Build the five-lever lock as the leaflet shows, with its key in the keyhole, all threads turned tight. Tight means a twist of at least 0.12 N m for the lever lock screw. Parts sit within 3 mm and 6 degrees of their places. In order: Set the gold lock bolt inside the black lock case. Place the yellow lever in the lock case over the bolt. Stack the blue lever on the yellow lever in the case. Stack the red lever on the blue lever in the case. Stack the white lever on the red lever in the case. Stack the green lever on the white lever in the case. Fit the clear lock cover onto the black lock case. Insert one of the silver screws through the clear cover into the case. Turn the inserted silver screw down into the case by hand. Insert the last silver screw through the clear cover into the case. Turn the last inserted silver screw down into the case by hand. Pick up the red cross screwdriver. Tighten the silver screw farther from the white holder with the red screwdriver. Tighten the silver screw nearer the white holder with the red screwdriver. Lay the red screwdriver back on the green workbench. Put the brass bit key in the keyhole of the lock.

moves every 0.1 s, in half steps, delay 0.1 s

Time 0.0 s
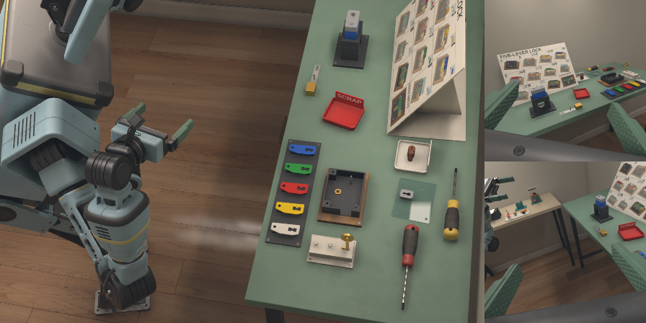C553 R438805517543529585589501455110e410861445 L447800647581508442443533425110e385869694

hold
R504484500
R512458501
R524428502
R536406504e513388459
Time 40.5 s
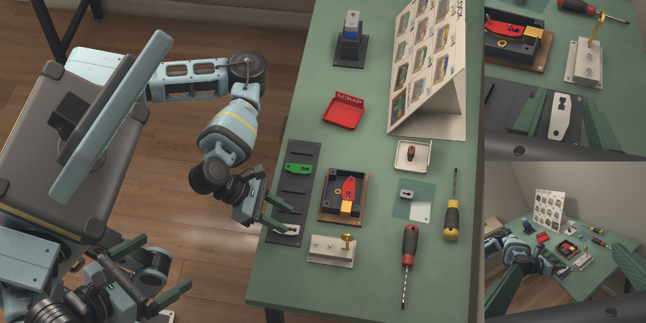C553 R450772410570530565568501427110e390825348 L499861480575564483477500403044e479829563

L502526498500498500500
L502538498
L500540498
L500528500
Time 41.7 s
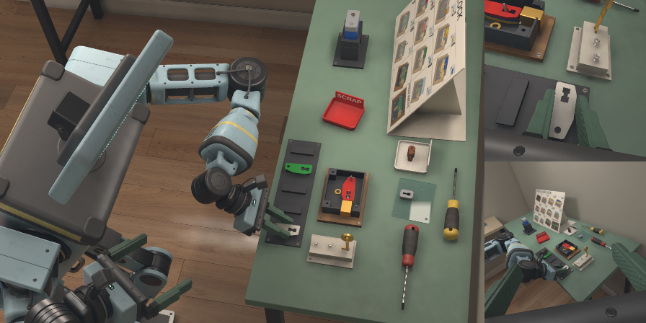C553 R450772410570529565568501427110e390825348 L499870479575565483478500402026e479834563

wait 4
L500496500
L502488500500504500500
L508466501500520500500
L518448505500538500500e491458571
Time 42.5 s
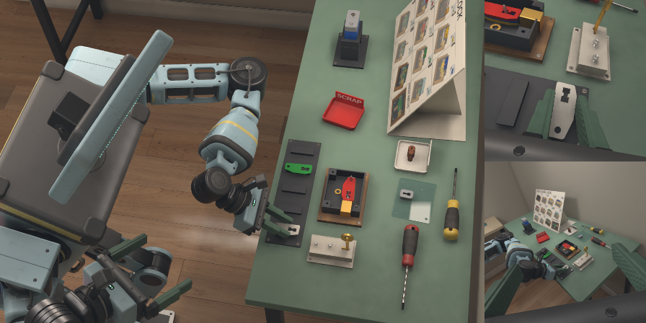C553 R450772410570529565568501427110e390825348 L499868479574565481475500403026e479832566

L533448514500554500500e479452604
L548460523500564500500
L554474531500568502500
L556478530500566500500e458466587
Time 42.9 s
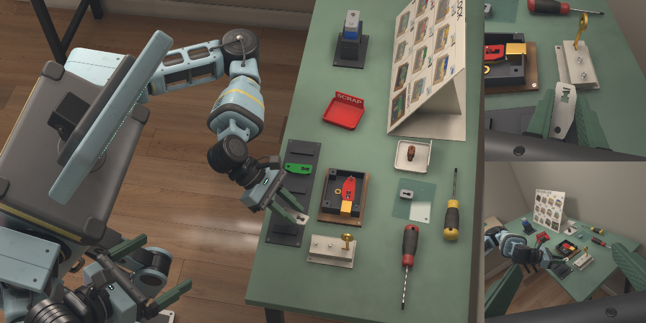C553 R450772410570529565568501427110e390825348 L507859482560565454439501421026e472824588

L550486529498558500500e468466556
L542490525498548500500e478478536
L538496524500542498500e487492521
L536500522500538498500e496506506
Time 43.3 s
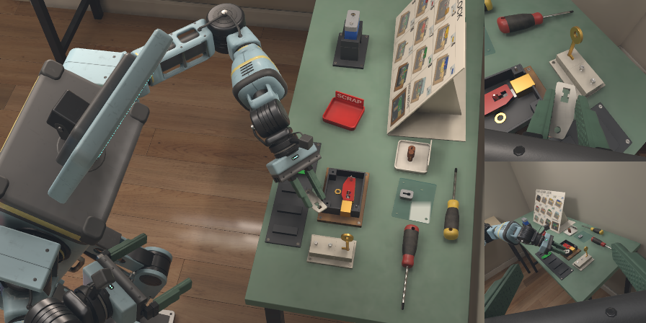C553 R450772410570529565568501427110e389825347 L516856488539565435415499448026e468819596

L536498522500540500500e504526494
L536502524500542500500e509546483
L536506526500546500500e514544473
L536510526502548498500
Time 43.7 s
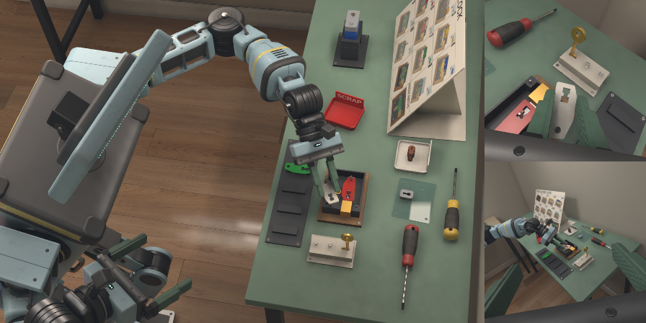C553 R450772410570529565568501427110e389825347 L525856493516564425402499479026e469826594

L538508528502548498500
L536510528500546500500
L528512522500538500500
L519510517500526498500
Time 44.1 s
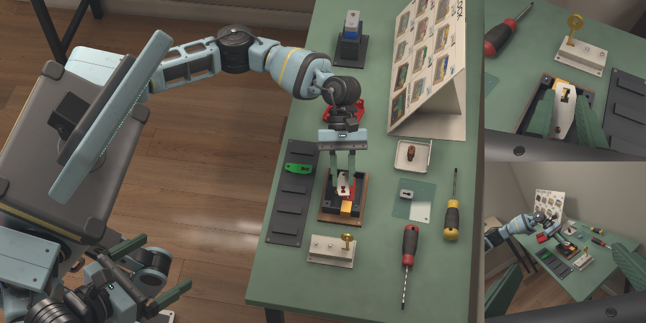C553 R450772410570530565568501427110e390825347 L533858499489564424401499513026e475829581

L511506509500514498500
hold
hold
L500504498502496500500
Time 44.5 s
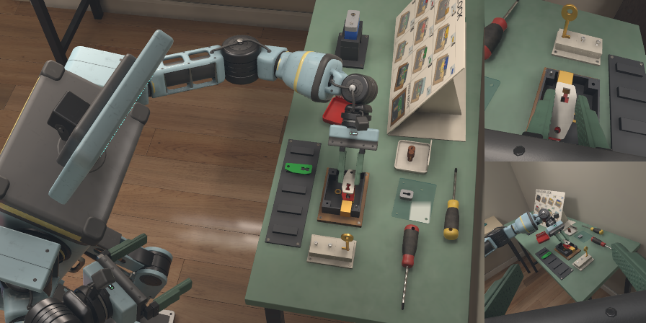C553 R450772410570530565568501427110e390825348 L535859501483564425403500523026e476829577

L502510498504494500500
L500514500
L500518500502496500500
L500524500
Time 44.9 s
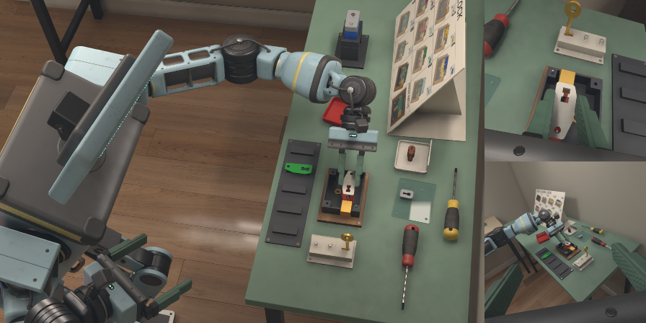C553 R450772410570529565568501427110e390825347 L535861500485565426402500520026e475830579

L500526500500500500500
L500520502
L500512500
hold
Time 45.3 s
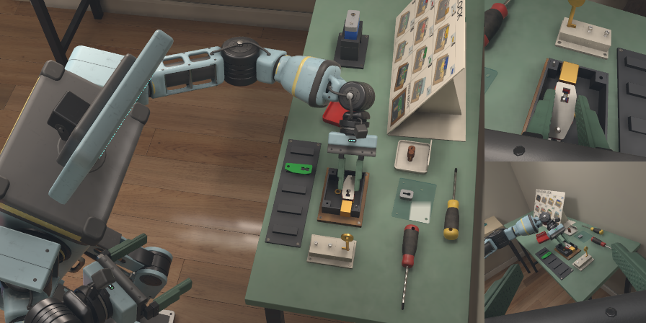C553 R450772410570530565568501427110e390825347 L535866500485565426402500519026e475832578

hold
hold
L500502500500500500510
L500502500500500500506
hold
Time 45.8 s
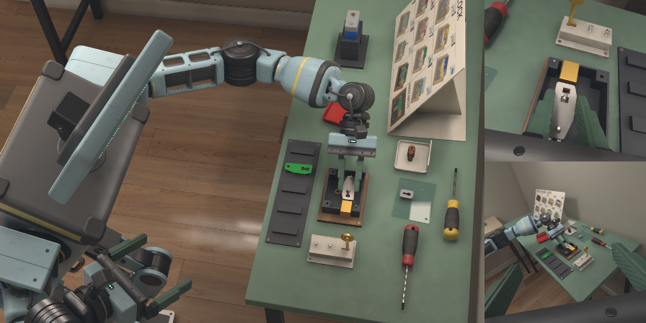C553 R450772410570529565568501427110e390825348 L535866500485565426402500519031e475832578

hold
hold
L502496500
L502490500
L500470500500494500500
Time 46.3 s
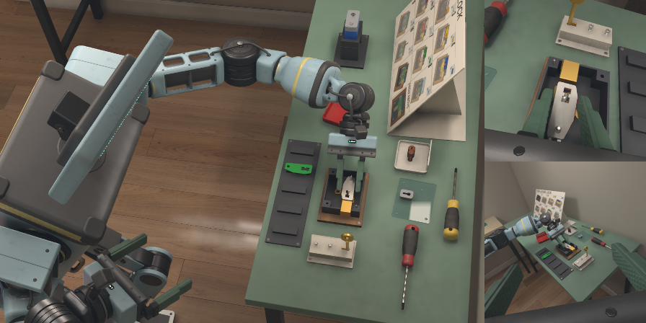C553 R450772410570530565568501427110e390825347 L535866500485565426402500519032e475832578

L498454500500486500500
L492450507500470500500
L485456513500454500512
L475466522500444500500
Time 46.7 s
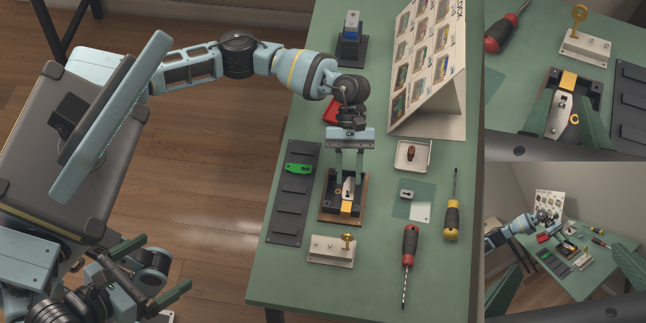C553 R450772410570529565568501427110e390825347 L534858501494566425400500508032e473828584

L466474526498440500500e446468590
L462484527498442500500e447458578
L462492525498448500500
L462500525498450502500
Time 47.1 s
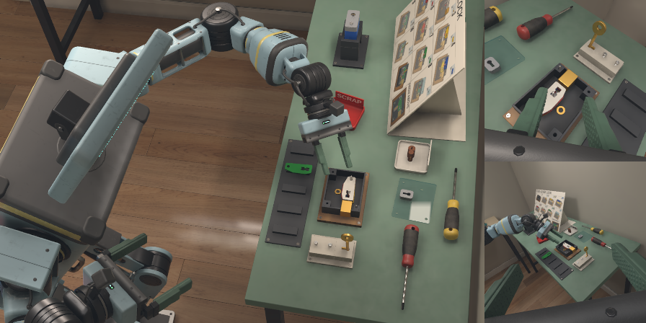C553 R450772410570529565568501427110e389825347 L527852507530566431408501461044e460820606

L464502524498450502500
L464508526498450500500e476512524
L462514531500446500500e483526515
L458520535500438500500e492522507
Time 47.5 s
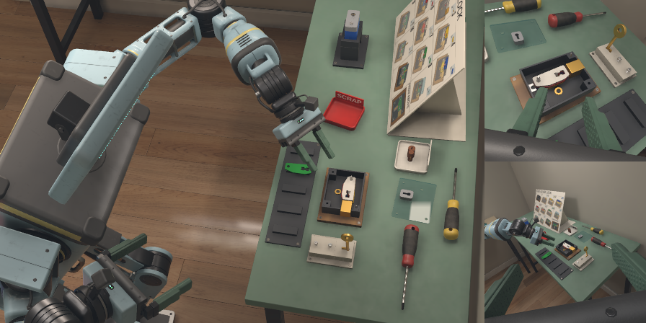C553 R450772410570529565568501427110e389825347 L519853512553565446428500431044e455821612

L460524537498434500500
L462530535498436500500
L474528526498448500500
L485524517500464500500
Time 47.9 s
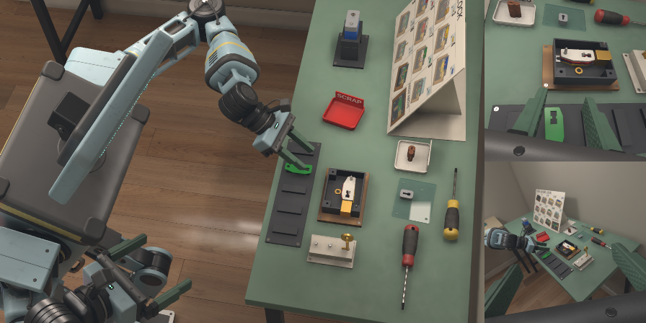C553 R450772410570529565568501427110e390825347 L510858520572565474466500406044e457826609

L493516509500482500500
L496506502500494500500
hold
hold
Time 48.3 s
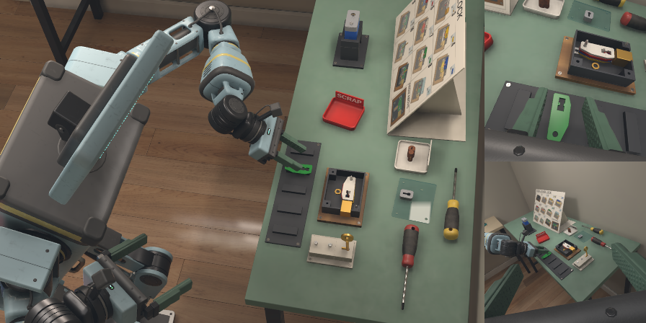C553 R450772410570530565568501427110e390825347 L509861522575564483478500402044e458827608

L502514498
L502528498
L500540500
L498542500e498512500
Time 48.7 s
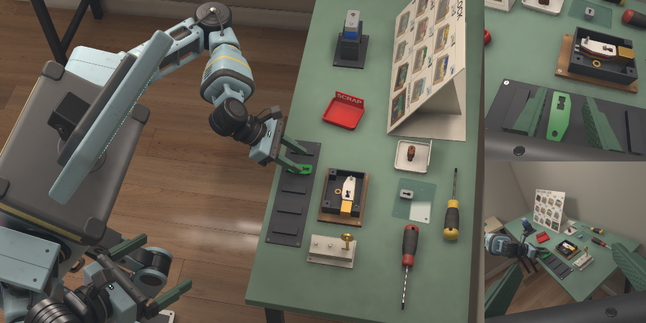C553 R450772410570530565568501427110e390825347 L509865521574564483478500403044e458829607

L500530500
L500514500
L500506500
hold
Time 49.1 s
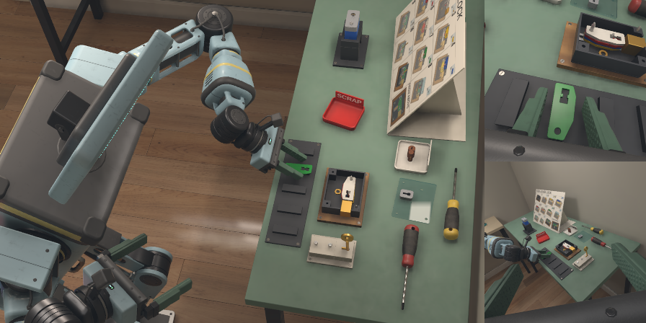C553 R450772410570530565568501427110e389825347 L509870521574565483478500403044e458830607

hold
L500498500502500500460
L500498500502500500460
L500500500500500500464
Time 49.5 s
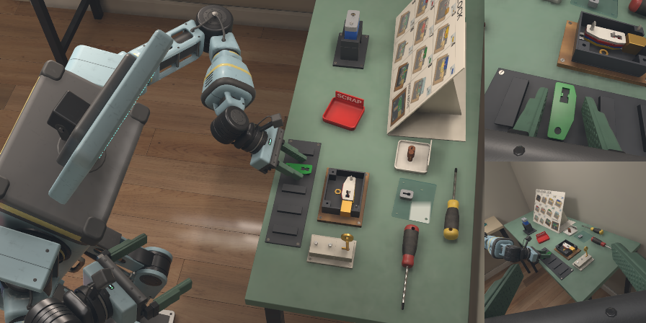C553 R450772410570530565568501427110e389825347 L509870521574565483478500403036e458830607

hold
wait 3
L500498500
L500490500500504500500
L502470496500516500500
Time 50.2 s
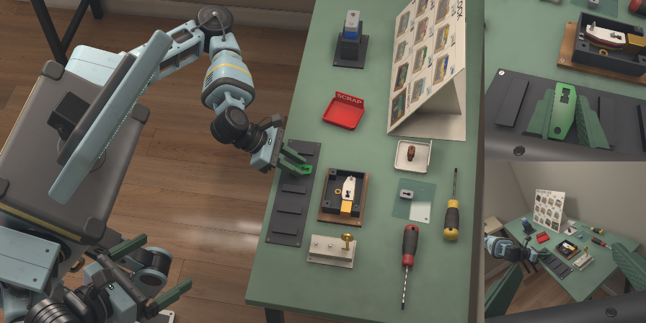C553 R450772410570530565568501427110e389825347 L509870521574565483477500403027e458830607

L503450492500532500500
L511444483500548500500
L521444477500560500500
L532452470500564500500
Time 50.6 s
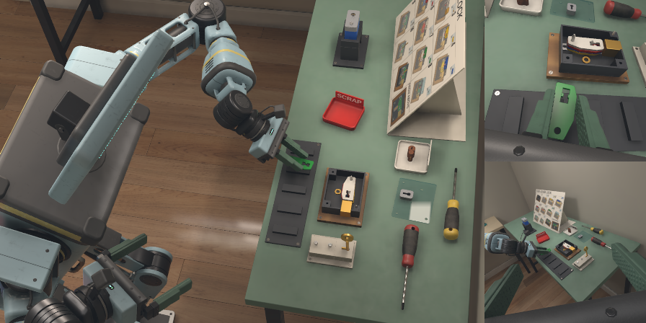C553 R450772410570529565568501427110e389825347 L511860519567565464452501412027e452824614

L538460467500562500500e502468500
L540472467500558500500e517472485
L538482469500554498500
L538492471500550500500
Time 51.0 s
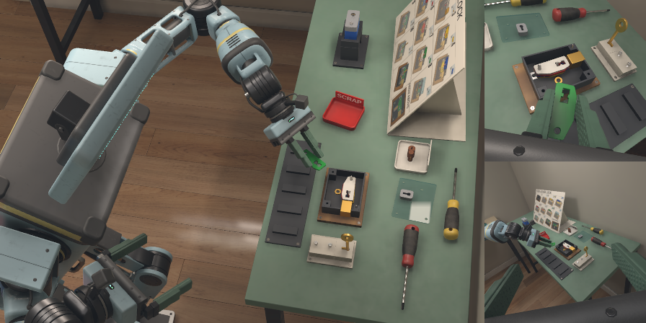C553 R450772410570530565568501427110e389824347 L518853513548565441422500437027e454820613

L538498473500550500500
L538504469500554500500e548534445
L540512467500558498500e559544424
L538520471500558498500e560538412
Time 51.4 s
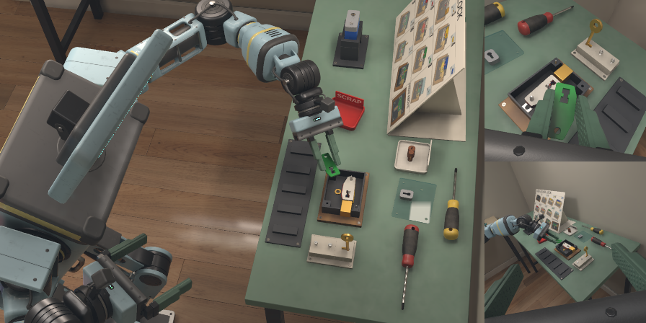C553 R450772410570530565568501427110e389825347 L526852507522565427404500471027e462823604

L536524476500556498500
L527528482500548500500
L517524489500536500500
L512518495502524498500
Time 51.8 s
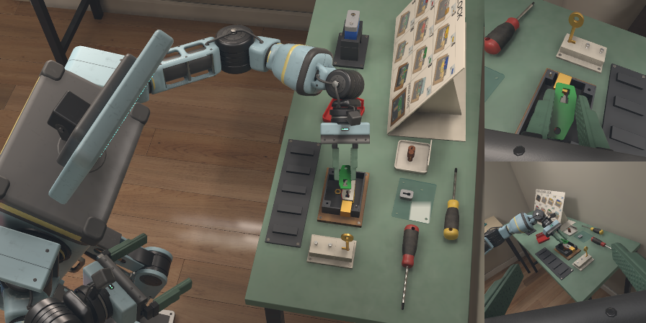C553 R450772410570530565568501427110e389825347 L534857501488564424401499515027e475829581

L506510498
hold
hold
L500500502500500500500
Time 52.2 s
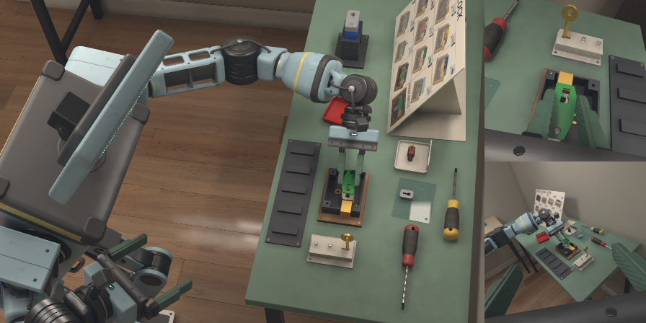C553 R450772410570530565568501427110e389825347 L535859500483564425402500522027e476829577

hold
L500502500
L502506500500498500500
L502510500
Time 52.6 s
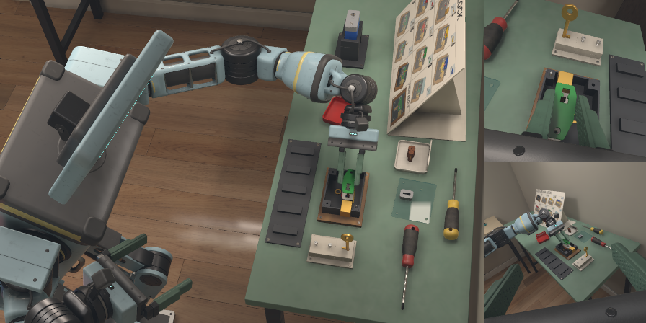C553 R450772410570530565568501427110e389825347 L535859500483564425402500522027e476829577

L500514502500498502500
L500518502
L500522500
L500522500
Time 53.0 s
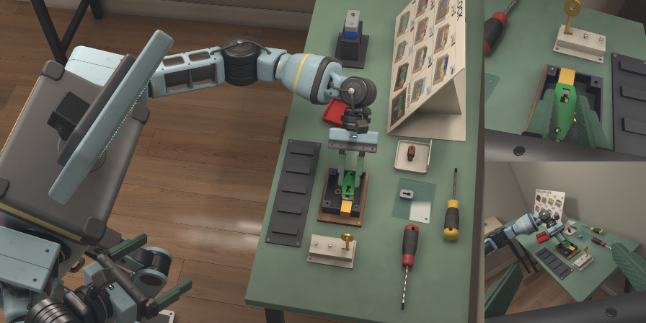C553 R450772410570530565568501427110e389825347 L535862501484564425402499521027e476831578

L500516500
L502506500
hold
hold
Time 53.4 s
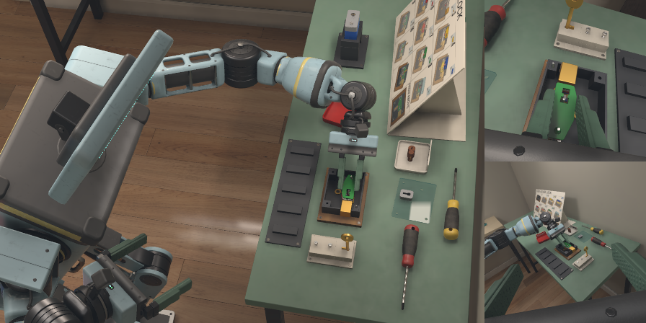C553 R450772410570529565568501427110e389825347 L535865500483564425402499521027e476832577

hold
L500502500500500498510
L500502500500500498506
L500502500500500500500
hold
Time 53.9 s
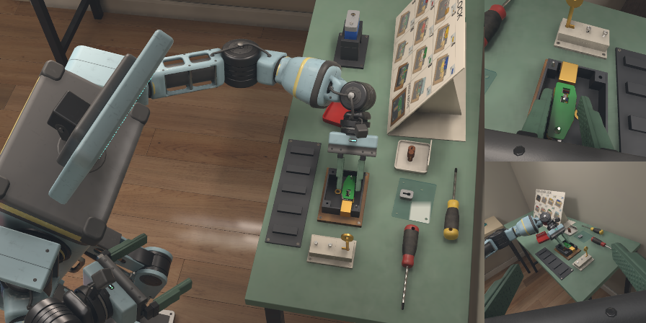C553 R450772410570530565568501427110e389825347 L535865500484564425402500521033e475832578

L500498500
L500492500
L502480500500496500500
L504462500500488500500
L516456499500476500500
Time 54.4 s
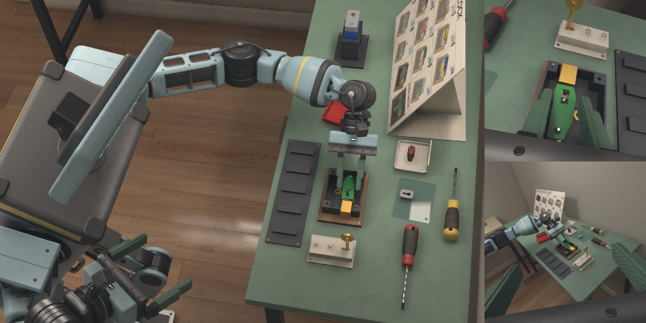C553 R450772410570530565568501427110e389825347 L535862500485564425402500519033e475831579

L536466496502456502500
L554482494502440502504
L562492494502432502500
L562498496502432502500
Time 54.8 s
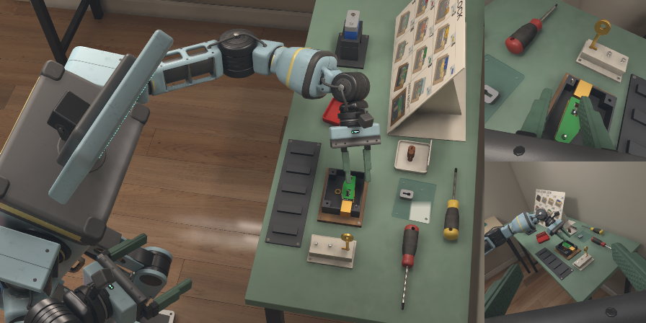C553 R450772410570529565568501427110e389825347 L542856500507565425400499490037e474828583

L562500496502432502500e502466500
L562504498502432502500
L560508498502432502500
L558514502504432504500
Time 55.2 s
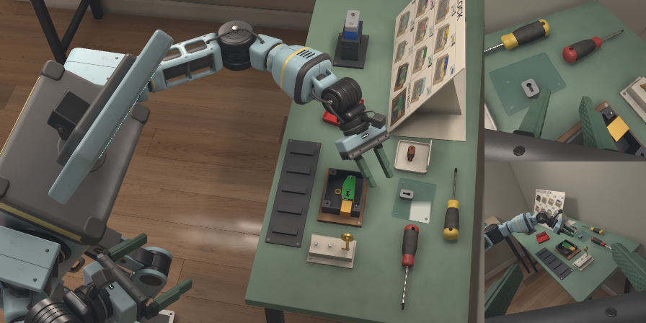C553 R450772410570529565568501427110e389825347 L557857499544568441421498438037e475820581

L556518502504432504500
L550518503502436502500
L536520504502446500500
L524516504502462500500
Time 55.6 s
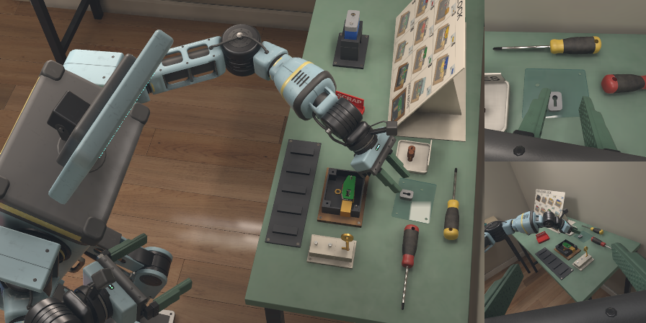C553 R450772410570530565568501427110e389825347 L568861499565570469458499409037e479817570

L512510503
L502504502500494502500
hold
hold
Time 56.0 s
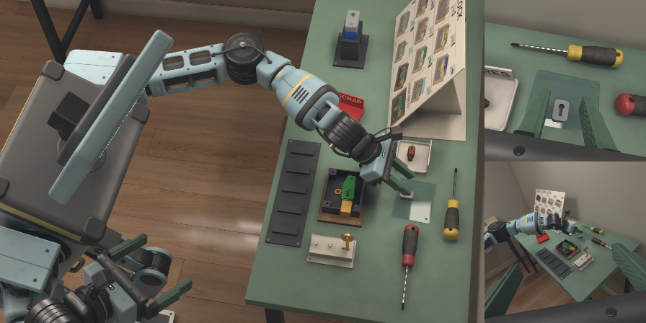C553 R450772410570530565568501427110e389825347 L570863500568570478469500405037e479817567

hold
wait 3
L500516500
L500532500502500500500
L500542500
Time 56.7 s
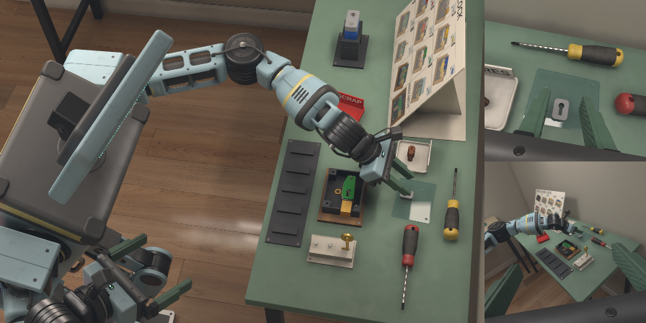C553 R450772410570529565568501427110e389825347 L570863499568570478469500405037e479818567

L500542498
L500530500
L502516500
L502504502500498502500
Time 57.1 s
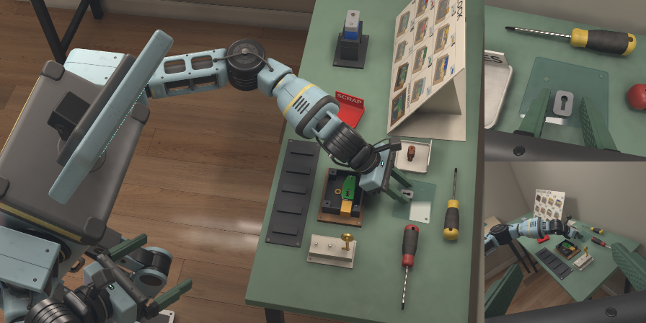C553 R450772410570530565568501427110e389825347 L570872499568571479469501405037e479822566

L500502500
L500500500500500500500
L500500500500500500463
L500500502500500500500
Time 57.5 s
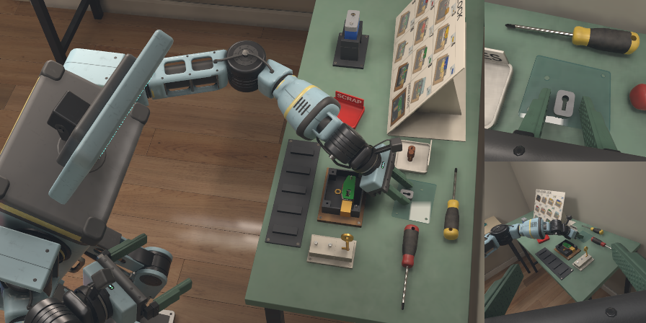C553 R450772410570529565568501427110e389825347 L570872499567571479470500405036e479822565

hold
hold
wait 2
L500496500
L498486500
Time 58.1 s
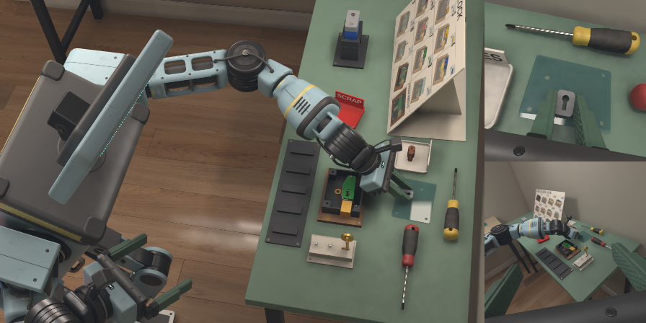C553 R450772410570530565568501427110e389825347 L570872499567571479470500405021e479822565

L488456501500498500500e497470512
L472426502
L440422504500496500500
L410438508500494500500
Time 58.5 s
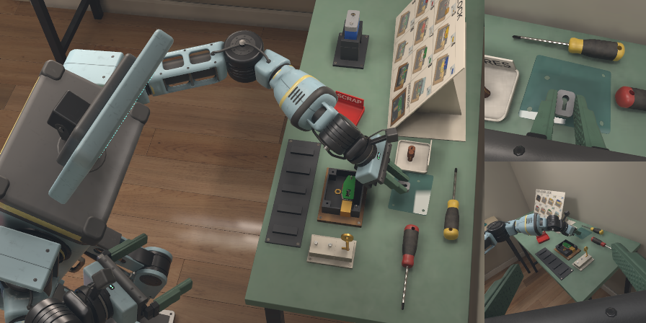C553 R450772410570529565568501427110e389825347 L564860500568571480472500404021e478815571

L391460511500494500500
L383480512498496500500e478478560
L385498512498496500500
L394512511500494502500
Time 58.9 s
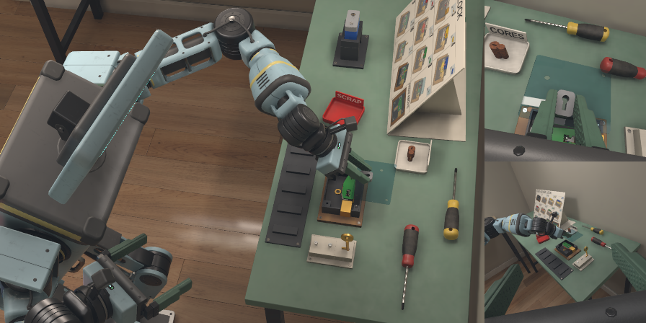C553 R450772410570529565568501427110e389825347 L543854502569570482475500403021e474810581

L426516507
L460516503
L484510501500500500500
L494504500
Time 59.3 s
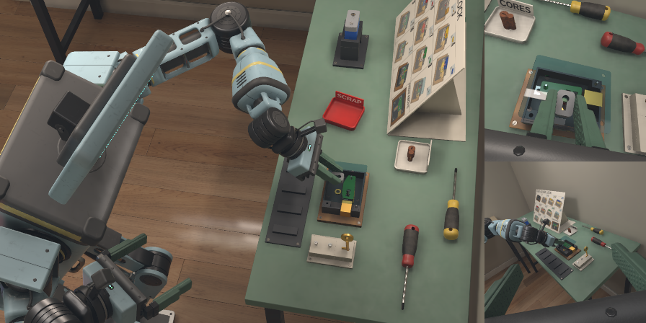C553 R450772410570529565568501427110e389825347 L529856504569571484477500403021e472811587

hold
hold
L502504500
L502510500
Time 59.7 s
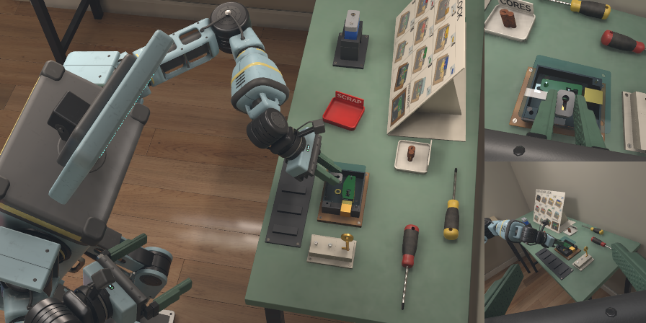C553 R450772410570530565568501427110e389825347 L529856504569571484477500403021e472811587

L500516500
L500518500e502504496
L500518500e502502496
L500516500
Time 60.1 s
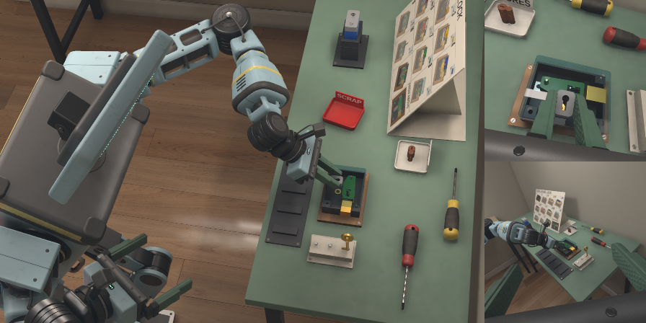C553 R450772410570530565568501427110e389825347 L529860504569570484477500403021e472812587

L500512500
L500510500
L500508502
hold
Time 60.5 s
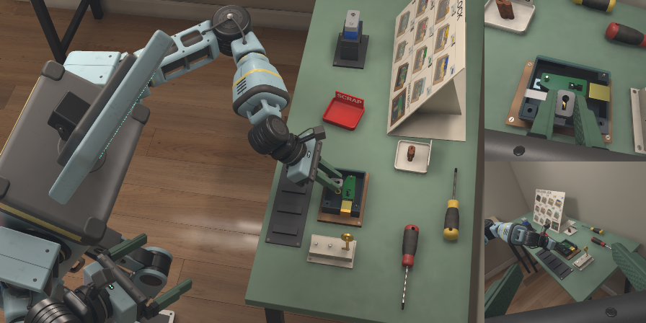C553 R450772410570530565568501427110e389825347 L529863504569570484477500403021e472814587

L500502500
hold
hold
L500502500500498502510
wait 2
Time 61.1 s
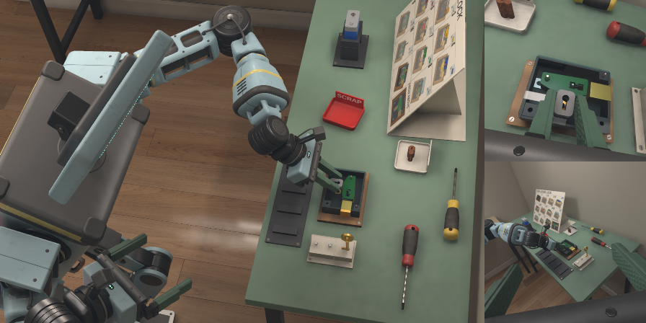C553 R450772410570530565568501427110e389825347 L529863504569571485478500403031e472814587

hold
L500496500
L500490500
L500476496496490504500
L495458492491472513500
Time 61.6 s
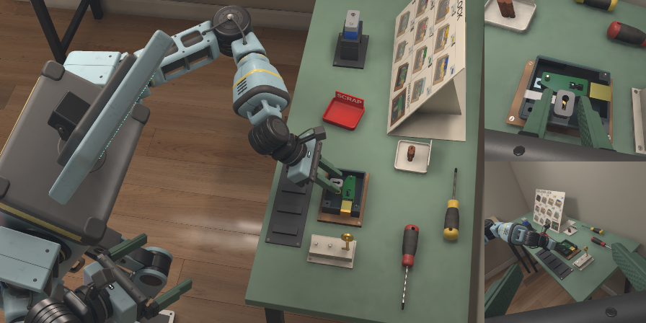C553 R450772410570530565568501427110e389825347 L529862504569571485478500402031e472813587

L489452479485456523500
L484458463482444529500e523468424
L479472449480438531489e524470408
L476484441480436531500
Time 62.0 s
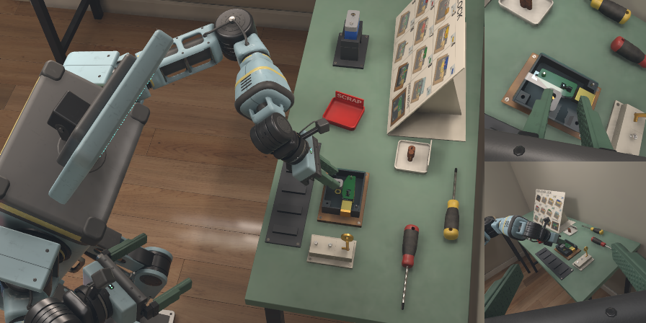C553 R450772410570530565568501427110e389824347 L527852498558581499514488402031e477807572

L474494440480436531500
L474500438480436533500
L474510436480436533500
L474516434480436531500
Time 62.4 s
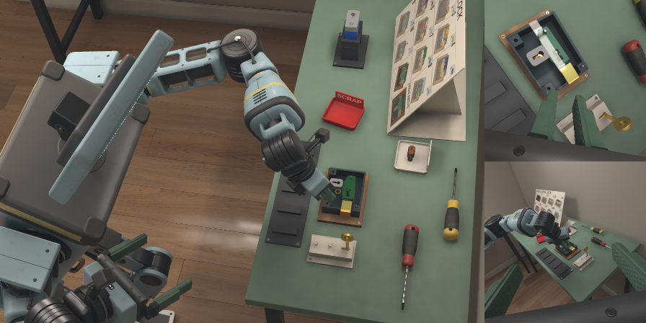C553 R450772410570530565568501427110e389825347 L521851485534593509561485422020e480807552

L474522436480436531500
L476528437480438531500
L478532447482444527500
L484530463485456521500
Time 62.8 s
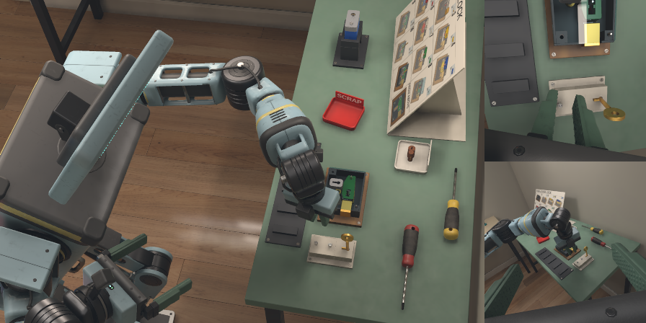C553 R450772410570530565568501427110e389825347 L515856471508600505592495460020e479813537

L491520479491472513500
L497510492494488506500
hold
L502500500500500500500
